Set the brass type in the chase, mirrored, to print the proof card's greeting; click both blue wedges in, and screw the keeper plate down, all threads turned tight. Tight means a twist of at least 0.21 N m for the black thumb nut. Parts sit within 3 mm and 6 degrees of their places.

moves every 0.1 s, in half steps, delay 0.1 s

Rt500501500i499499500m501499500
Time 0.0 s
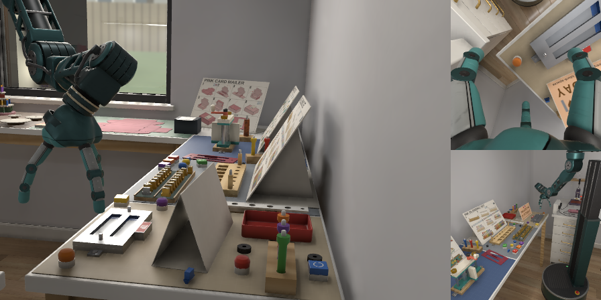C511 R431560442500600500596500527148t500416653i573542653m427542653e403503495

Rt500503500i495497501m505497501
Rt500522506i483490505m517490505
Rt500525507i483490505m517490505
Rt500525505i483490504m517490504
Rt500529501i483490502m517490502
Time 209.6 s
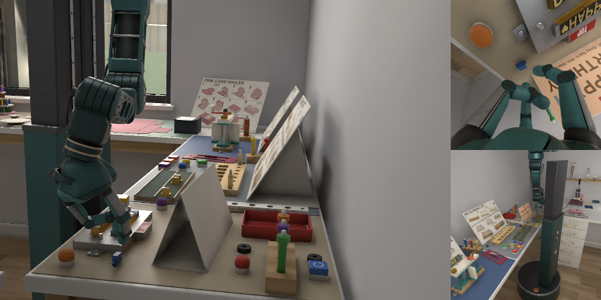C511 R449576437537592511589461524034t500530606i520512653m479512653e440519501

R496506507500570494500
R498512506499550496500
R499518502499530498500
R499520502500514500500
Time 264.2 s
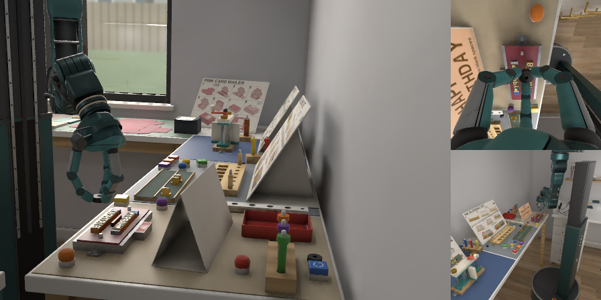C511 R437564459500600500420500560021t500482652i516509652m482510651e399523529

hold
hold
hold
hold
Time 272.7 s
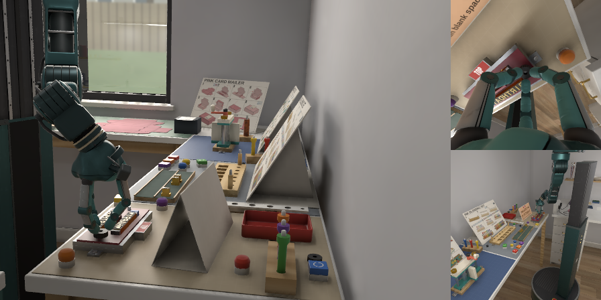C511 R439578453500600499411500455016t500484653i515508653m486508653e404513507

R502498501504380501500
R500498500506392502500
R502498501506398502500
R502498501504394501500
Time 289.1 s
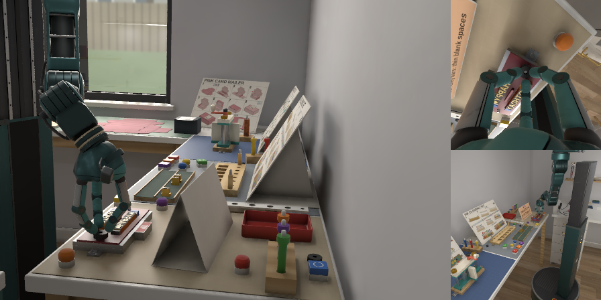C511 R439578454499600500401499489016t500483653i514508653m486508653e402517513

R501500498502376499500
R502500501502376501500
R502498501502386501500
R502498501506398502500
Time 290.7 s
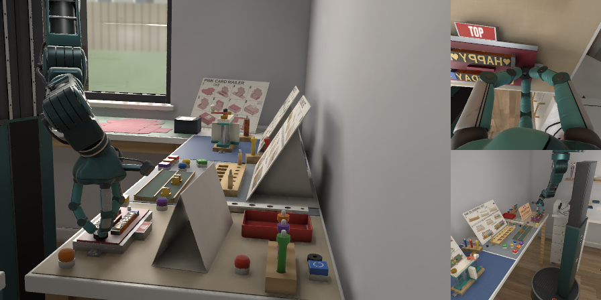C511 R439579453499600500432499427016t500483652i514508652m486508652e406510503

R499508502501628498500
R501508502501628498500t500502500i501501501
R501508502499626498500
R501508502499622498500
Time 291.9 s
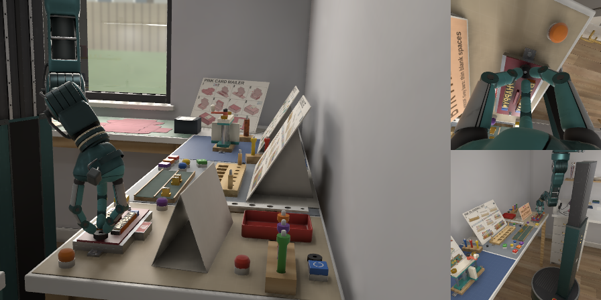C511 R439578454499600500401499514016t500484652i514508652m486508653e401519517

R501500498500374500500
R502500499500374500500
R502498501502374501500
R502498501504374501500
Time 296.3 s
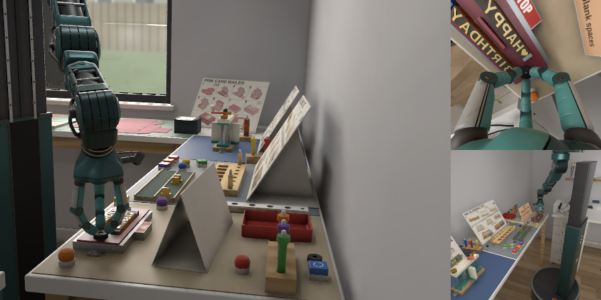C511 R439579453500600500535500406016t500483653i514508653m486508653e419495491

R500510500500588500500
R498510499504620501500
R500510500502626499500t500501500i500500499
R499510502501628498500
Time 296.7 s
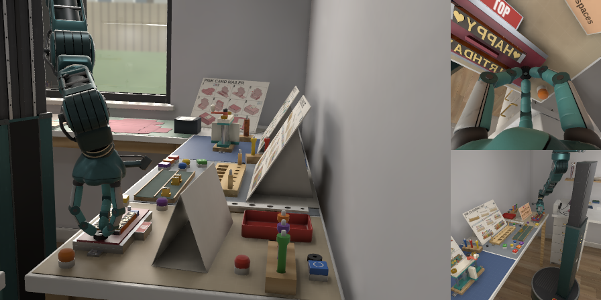C511 R439579453499600500476500403016t500483653i514508653m487508652e411502495

R499510502501628498500
R499510502501628498500m498501501
R499510502501628498500
R499510502499630498500
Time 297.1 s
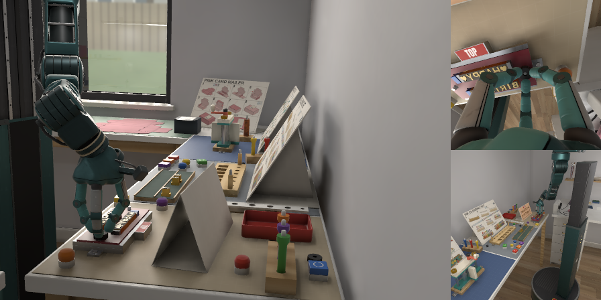C511 R439580453499600500410499457016t500483653i514508652m487508652e403515509

R499510502499628498500i500500501
R499508502499624498500
R499508502499620498500m498501501
R502502501499588498500t500502499
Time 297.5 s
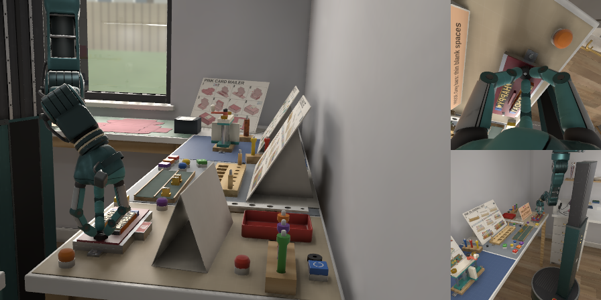C511 R439580453500600500409499542016t500483653i514508652m486508652e400521523

R502494501498544499500
R500492500500486500500
R500494500500432500500t500500501m501500500
R500498500500396500500t500499501
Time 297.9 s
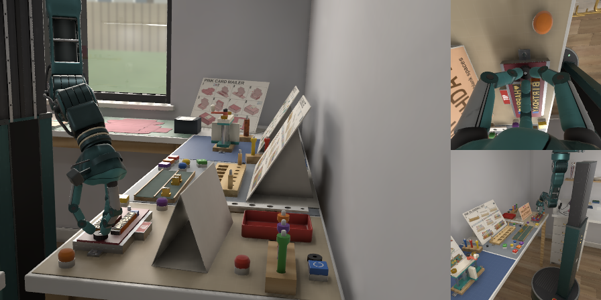C511 R439579454499600500417499556016t500485652i514508653m485509653e400522524

R501498498500382500500
R501498496501376498500
R501498496501376498500
R502500499500376500500
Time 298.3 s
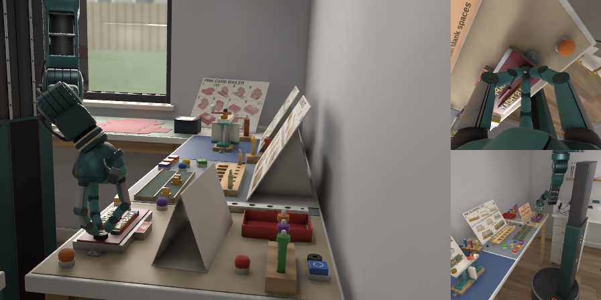C511 R439579453500600500403500476016t500484653i514508653m486508653e402515510

R502500501502376501500
R502498501502374501500
R501498498504374501500
R502498501504374501500
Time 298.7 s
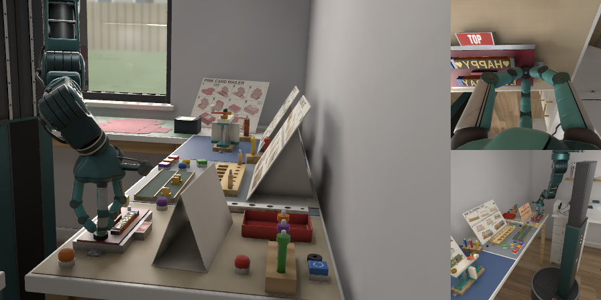C511 R439579453500600500458500409016t500484653i514508653m486508653e411503496

R502498501500376500500
R501502502498398499500
R499510502496444501500
R499514502496504501500
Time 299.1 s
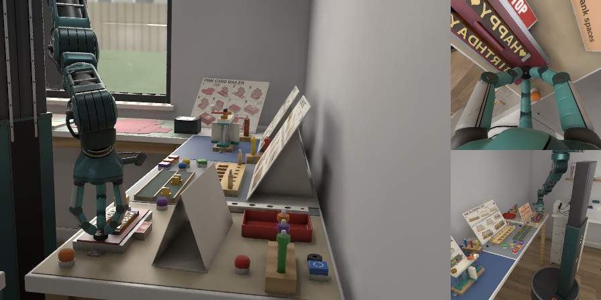C511 R439579453501600500533500406016t500484653i514508653m486508653e419495491

R498512499500566500500
R498510499502608501500
R498510499502626501500
R498510499502630499500
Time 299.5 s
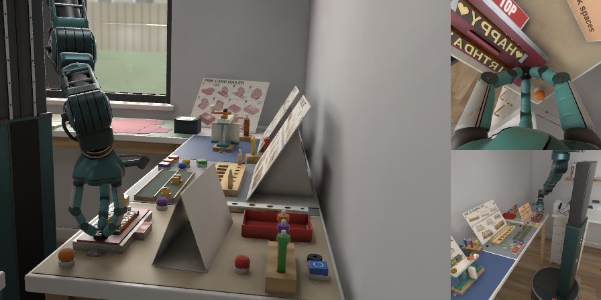C511 R439579453500600499485499401016t500484653i514508653m486508652e412501494

R498510501501628498500
R499510502501628498500
R499510502501628498500i499500499
R499510502501628498500t500500499m499501501
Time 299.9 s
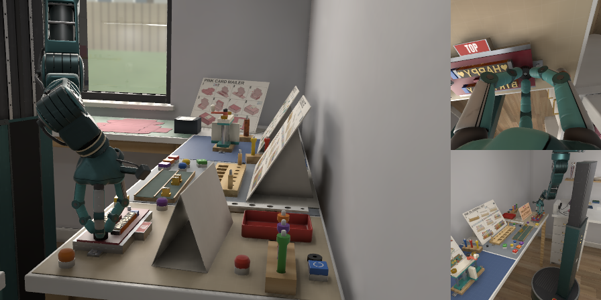C511 R439580453500600500414500449016t500484653i514508653m486508652e403514508

R499510502500628500500
R499510502498628499500
R501510502498622499500
R502506501499604498500
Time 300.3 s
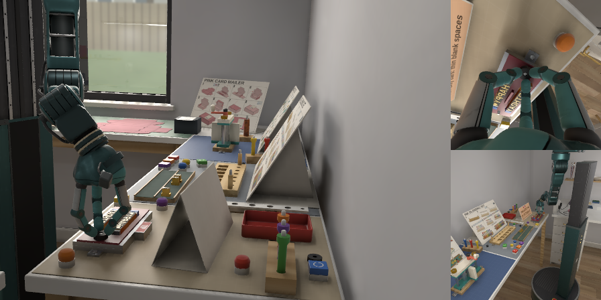C511 R439580453499600501406499535015t500483652i514508652m487508652e400521522

R502498501499562498500t500501501m498501502
R502492501i500500501
R502492499
Rm500500499
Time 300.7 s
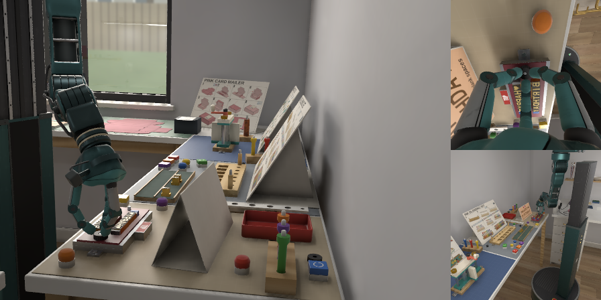C511 R439579453500600500425500566016t500484653i514508652m485509654e400522526

Rm501499499
hold
R500500500500488500500
R500500500500448500500
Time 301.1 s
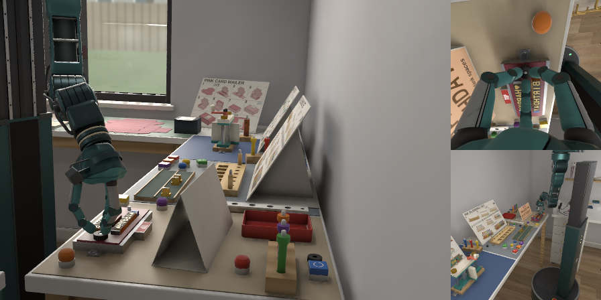C511 R439579454500600500425500566016t500484653i514508653m486508653e400522526

R498500499500408500500
R499500498500384500500
R501500498500378500500
R502498499500374500500
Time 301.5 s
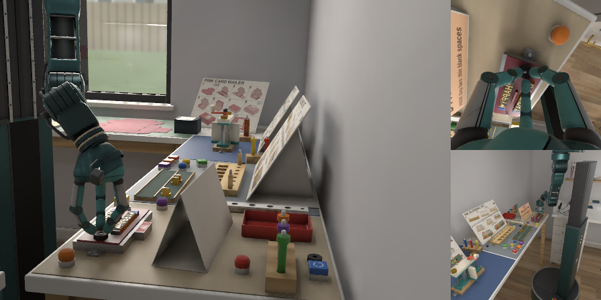C511 R439579454499600500400499507015t500484653i514508653m486508653e401518516

R501500498500374500500
R501500498502376501500
R502500501502376501500
R502498501504374501500
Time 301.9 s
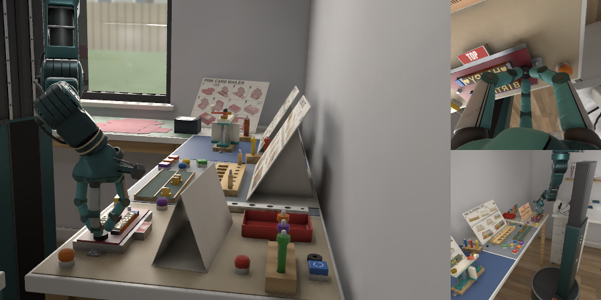C511 R439579453500600499432499427015t500484653i514508653m486508653e407508501

R500498500506376502500
R502498501502374501500
R501500502498382499500
R501508502496424499500
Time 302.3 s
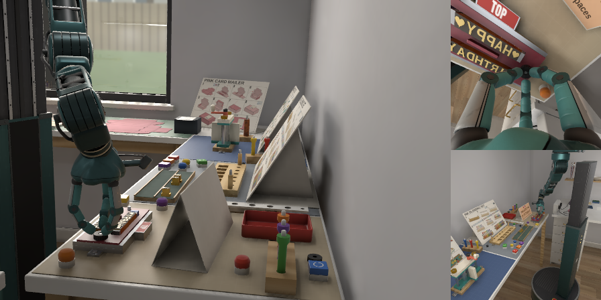C511 R439579453501600501514501401015t500484653i514508653m486508653e417496491

R499512502496478501500
R498512499499540502500
R498510499502588501500
R498510499502614501500t500499500
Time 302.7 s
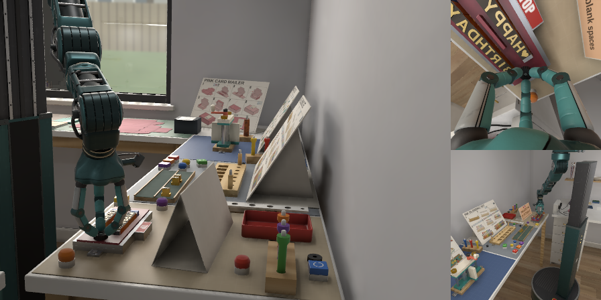C511 R439580453500600499517499402015t500484653i514508653m486508652e416496491

R498510501502620501500
R499510502501618498500
R499508502501612498500
R501500504501574498500m499501501
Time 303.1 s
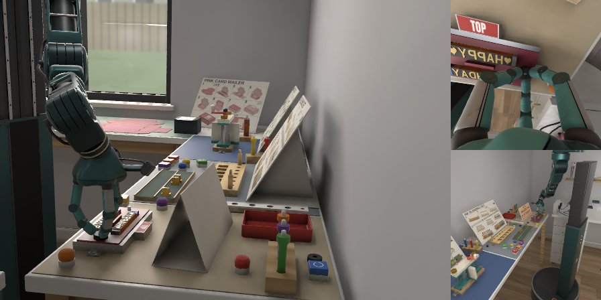C511 R439580453500600499440499420015t500484652i514508653m487508652e407508501

R501494502501532498500i500500499
R500494500
hold
hold
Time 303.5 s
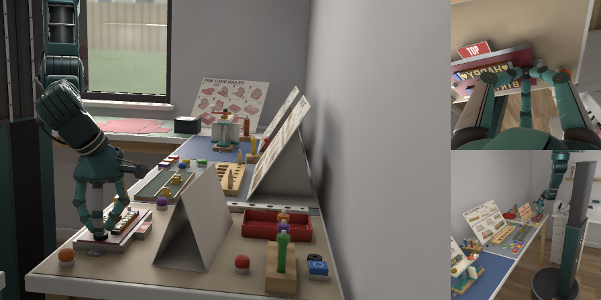C511 R439579453500600500424500435016t500483653i514508652m486508653e405511504

Ri500500501
R502498501500494500500t500497500i503502501m497501500
R502498499500464500500t500493500i506504501m494504500
R502498499500432500500
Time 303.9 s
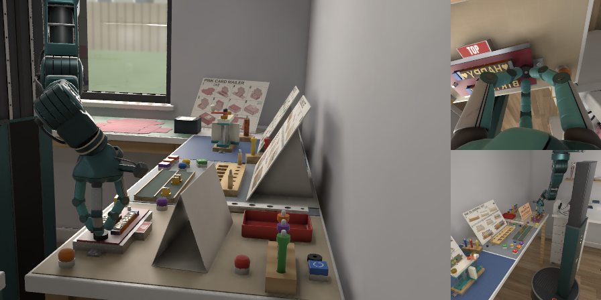C511 R439579454500600500426500433019t500482653i515509653m485509653e406510503

R501500498502414501500i504502500
R500500500503412503500
R502498501504412501500
R501500502502416501500
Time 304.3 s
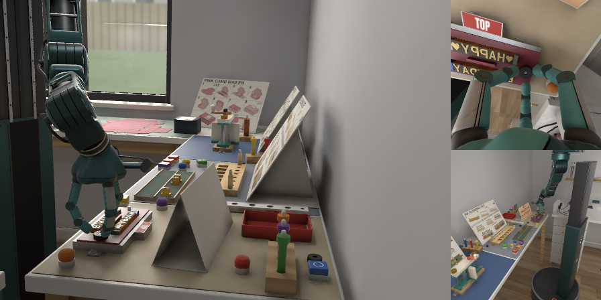C511 R439579453499600501477501403030t500476653i520512653m480512653e413499493

R501504502500444500500
R499512502496478499500
R500514500
R498512501496502499500
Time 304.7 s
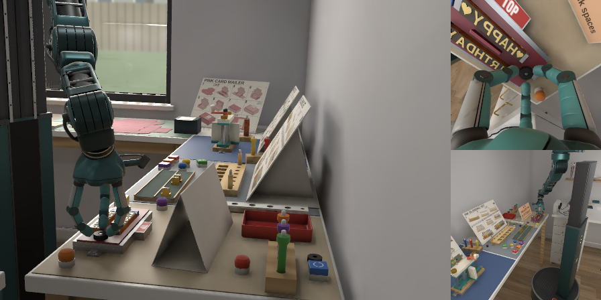C511 R439580454500600500510500400030t500477653i520512653m480512653e416496491

R500506500
hold
Rt500499500
hold
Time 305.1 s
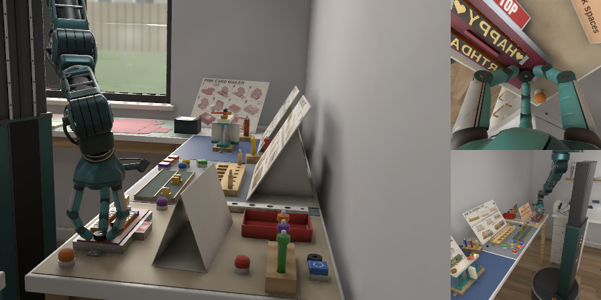C511 R439581454500600499509499400030t500477652i520512653m480512653e416497492

Rt500502500i497498500m503498500
Rt500504500i495497500m505497500
Rt500505500
Rt500505500i499499499m501499499
Rt500504499i493496497m507496497
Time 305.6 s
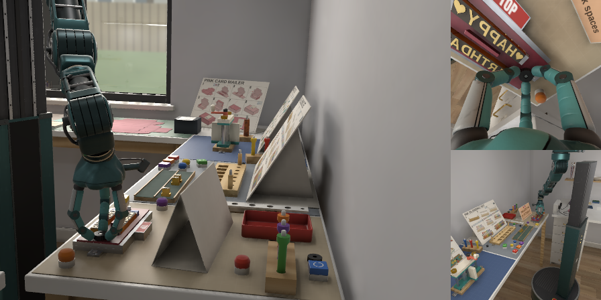C511 R439581454500600499509499400024t500480653i518510653m482510653e416497492

Rt500513493i480489489m520489489
Rt500522487i469482479m530483479
Rt500525485i467481475m533481475
Rt500524486
Ri468482476m532482476
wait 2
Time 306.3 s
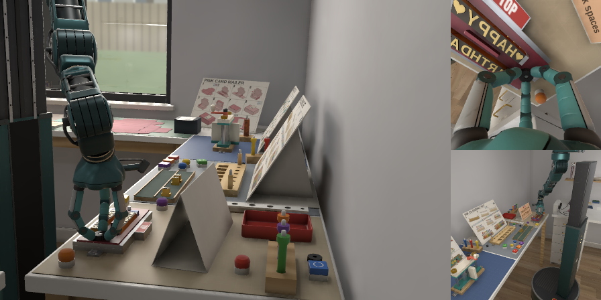C511 R439582454500600499508499400020t500482651i516509652m484509652e416497492

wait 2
R500498500501502498500
R500498500500522500500
R500498500502544501500
R500498500502558501500
R498498499502560501500
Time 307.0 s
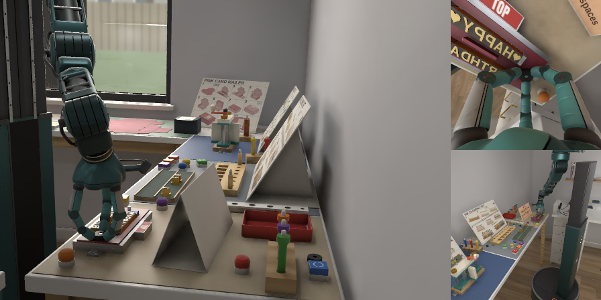C511 R439581454500600500488500401020t500482651i516509652m484509652e413499493

R498500499500560500500
R500498500501554498500
R500498500501536498500
hold
